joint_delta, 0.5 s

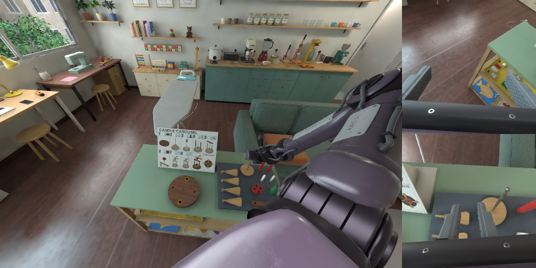R joints -18 110 -49 110 10 -22 -52, 379 -545 244, 55 -26 -79, -49 -87 -5, 24. L joints -1 113 -110 140 74 1 -112, 240 397 347, 83 -2 -56, 7 -99 13, 110. Torso joints 916. Base. Head -34 43. Camera 136 -32 873, 60 -42 -69, -56 -83 1

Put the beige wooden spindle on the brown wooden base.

R517490509466389469614500 L500500500499500500501500 B500500500 E501500
